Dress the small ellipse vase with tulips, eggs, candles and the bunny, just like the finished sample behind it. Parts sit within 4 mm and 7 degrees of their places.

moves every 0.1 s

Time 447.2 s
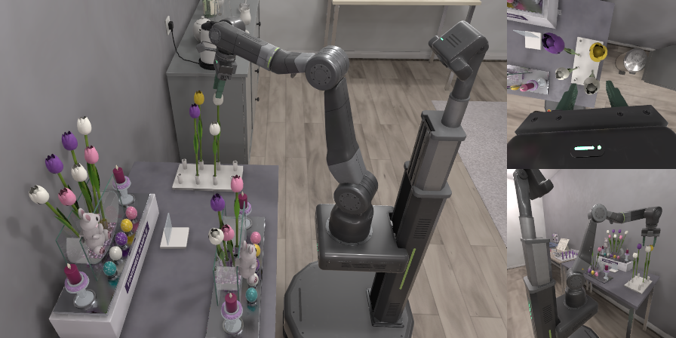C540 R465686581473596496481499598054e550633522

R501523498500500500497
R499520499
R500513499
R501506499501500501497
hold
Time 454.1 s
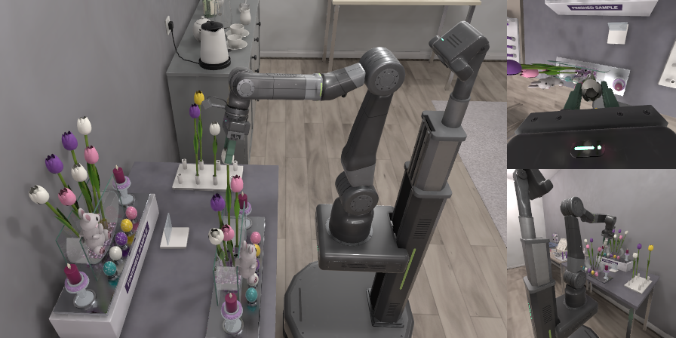C540 R477690491478592466481530594035e582627504

hold
hold
hold
hold
R501492503
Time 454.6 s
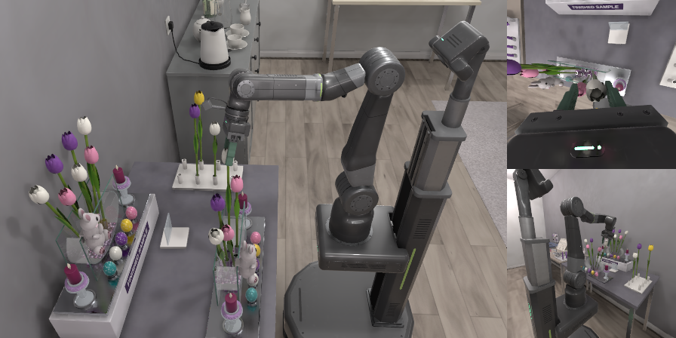C540 R477691491478591466481530593051e582627504

R502484506
R503478508501500500500
R503474512
R501472522503500501500
R497473533504500501503
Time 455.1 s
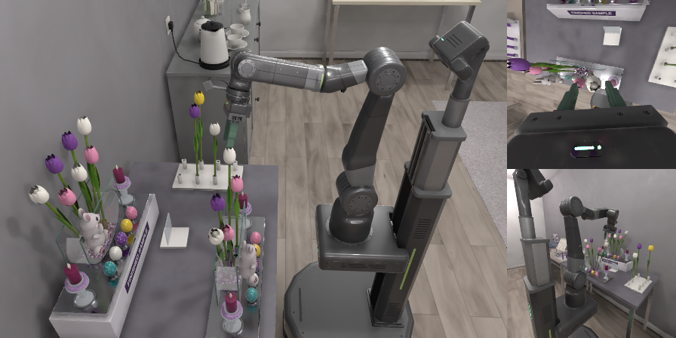C540 R478677499477592469481527594051e583627504

R492478547506500501500
R488486560508500501504
R485497566510500501500
R484508566511500501500
R483518565512501501500
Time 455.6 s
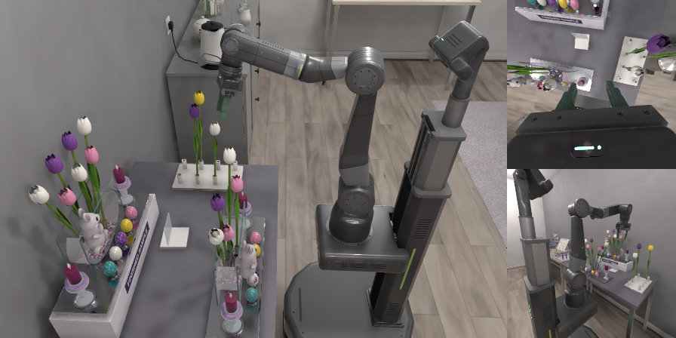C540 R472674529476595482481514597055e572627506

R483525562511501502500
R484533555508500502500
R486538547506500501500
R489539533505500501500
R493536520504500501500
